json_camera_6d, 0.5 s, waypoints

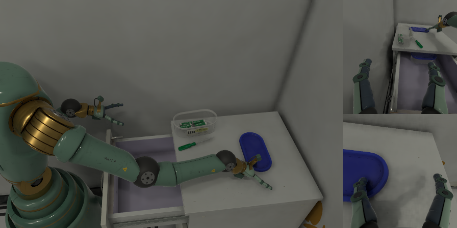R 305 203 949, 81 34 47, 20 60 -78, 83, tips 0 -56 93, 0 55 93. L -182 0 1031, 94 11 31, 14 70 -70, 83, tips 0 50 96, 0 -49 97. Camera 1481, -1 -70 -71
{"right": {"position": [0.305, 0.203, 0.949], "rotation": [0.545, -0.727, -0.417, 0.199, 0.595, -0.778], "gripper": 0.083, "thumb": [0.000, -0.056, 0.093], "index": [0.000, 0.055, 0.093]}, "left": {"position": [-0.182, 0.000, 1.031], "rotation": [0.296, -0.704, -0.645, 0.144, 0.701, -0.699], "gripper": 0.083, "thumb": [0.000, 0.050, 0.096], "index": [0.000, -0.049, 0.097]}}

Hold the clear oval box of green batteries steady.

{"right": {"position": [0.305, 0.203, 0.949], "rotation": [0.548, -0.729, -0.409, 0.200, 0.589, -0.783], "gripper": 0.083, "thumb": [0.000, -0.055, 0.093], "index": [0.000, 0.055, 0.093]}, "left": {"position": [-0.182, 0.000, 1.032], "rotation": [0.297, -0.704, -0.645, 0.144, 0.701, -0.699], "gripper": 0.083, "thumb": [0.000, 0.050, 0.096], "index": [0.000, -0.049, 0.097]}}
